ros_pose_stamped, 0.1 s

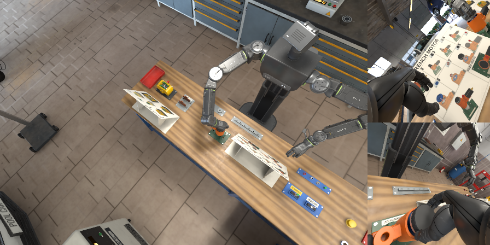R 533 -122 190, 0 0 -100, -62 78 0, 53, tips 13 5 105, 20 71 105, 5 70 105, -9 35 47, -18 35 43. L 414 344 217, 34 0 -94, -87 38 -31, 34, tips 12 -16 104, 20 -62 106, 6 -62 105, -9 -34 55, -18 -33 50. Base. Camera 967 95 1548, -20 -31 -93, -65 76 -12
right_pose: {position: {x: 0.5330, y: -0.1217, z: 0.1901}, orientation: {x: -0.330, y: 0.944, z: 0.000, w: 0.002}}
right_gripper: {position: 0.0529}
right_thumb: {thumb_x: 0.0129, thumb_y: 0.0051, thumb_z: 0.1048}
right_index: {index_x: 0.0198, index_y: 0.0707, index_z: 0.1053}
right_middle: {middle_x: 0.0051, middle_y: 0.0704, middle_z: 0.1051}
right_ring: {ring_x: -0.0088, ring_y: 0.0351, ring_z: 0.0471}
right_little: {little_x: -0.0180, little_y: 0.0347, little_z: 0.0431}
left_pose: {position: {x: 0.4137, y: 0.3439, z: 0.2174}, orientation: {x: -0.550, y: 0.817, z: -0.095, w: 0.143}}
left_gripper: {position: 0.0336}
left_thumb: {thumb_x: 0.0121, thumb_y: -0.0162, thumb_z: 0.1040}
left_index: {index_x: 0.0197, index_y: -0.0625, index_z: 0.1058}
left_middle: {middle_x: 0.0057, middle_y: -0.0622, middle_z: 0.1051}
left_ring: {ring_x: -0.0087, ring_y: -0.0340, ring_z: 0.0552}
left_little: {little_x: -0.0177, little_y: -0.0329, little_z: 0.0499}
base: {forward: 0.0000, left: 0.0000, turn_left: 0.000}

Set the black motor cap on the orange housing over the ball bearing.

right_pose: {position: {x: 0.5322, y: -0.1244, z: 0.1904}, orientation: {x: -0.330, y: 0.944, z: 0.000, w: 0.002}}
right_gripper: {position: 0.0381}
right_thumb: {thumb_x: 0.0137, thumb_y: 0.0241, thumb_z: 0.1034}
right_index: {index_x: 0.0189, index_y: 0.0614, index_z: 0.1045}
right_middle: {middle_x: 0.0051, middle_y: 0.0610, middle_z: 0.1033}
right_ring: {ring_x: -0.0085, ring_y: 0.0348, ring_z: 0.0472}
right_little: {little_x: -0.0177, little_y: 0.0347, little_z: 0.0432}
left_pose: {position: {x: 0.4139, y: 0.3414, z: 0.2168}, orientation: {x: -0.550, y: 0.817, z: -0.095, w: 0.143}}
left_gripper: {position: 0.0337}
left_thumb: {thumb_x: 0.0120, thumb_y: -0.0160, thumb_z: 0.1040}
left_ring: {ring_x: -0.0087, ring_y: -0.0340, ring_z: 0.0551}
left_little: {little_x: -0.0173, little_y: -0.0329, little_z: 0.0501}
